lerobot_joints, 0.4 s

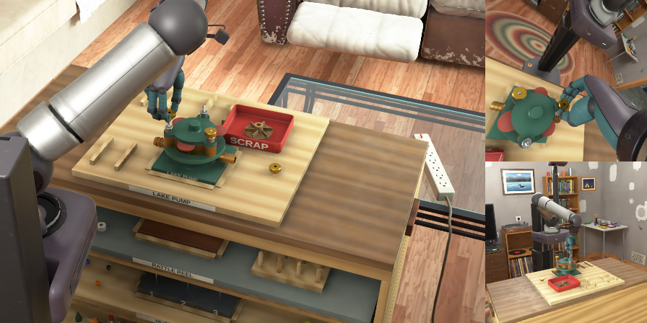R joints 54 58 57 76 -32 98 -149, 495 -180 156, 8 -4 -100, -89 46 -9, 19, tips 15 30 124, 24 64 125, 6 63 125, -10 42 56, -22 42 51. Torso joints 786. Camera -941 -431 1107, 80 5 -60, 9 -100 3
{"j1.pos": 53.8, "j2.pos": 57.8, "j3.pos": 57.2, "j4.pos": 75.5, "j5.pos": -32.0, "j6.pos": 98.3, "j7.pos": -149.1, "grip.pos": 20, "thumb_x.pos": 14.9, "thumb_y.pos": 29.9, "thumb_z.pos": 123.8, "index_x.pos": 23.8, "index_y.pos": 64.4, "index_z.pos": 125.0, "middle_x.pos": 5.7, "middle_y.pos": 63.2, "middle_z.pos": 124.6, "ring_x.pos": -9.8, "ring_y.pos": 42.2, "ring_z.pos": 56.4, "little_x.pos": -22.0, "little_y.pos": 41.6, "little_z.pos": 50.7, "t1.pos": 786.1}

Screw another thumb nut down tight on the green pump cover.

{"j1.pos": 53.5, "j2.pos": 57.6, "j3.pos": 57.2, "j4.pos": 76.2, "j5.pos": -33.0, "j6.pos": 98.7, "j7.pos": -150.7, "grip.pos": 4, "thumb_x.pos": 16.3, "thumb_y.pos": 44.1, "thumb_z.pos": 119.5, "index_x.pos": 22.4, "index_y.pos": 55.4, "index_z.pos": 122.4, "middle_x.pos": 6.2, "middle_y.pos": 56.3, "middle_z.pos": 121.8, "ring_x.pos": -10.0, "ring_y.pos": 41.6, "ring_z.pos": 56.6, "little_x.pos": -21.5, "little_y.pos": 41.2, "little_z.pos": 51.4, "t1.pos": 786.2}
